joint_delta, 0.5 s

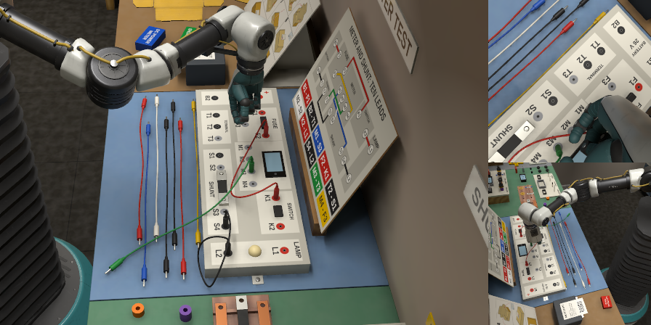R joints 12 68 73 65 -101 -58, 280 -675 155, -51 -39 -77, 53 55 -64, 8, tips 18 30 107, 18 63 108, 7 44 74, -10 40 66, -22 39 59. Torso joints 461. Base. Camera -714 -1217 1131, 64 34 -69, 50 -87 3

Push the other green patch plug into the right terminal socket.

R505497489496501491501t500500500i500500500m500500500r500500499l500500500 B500502499
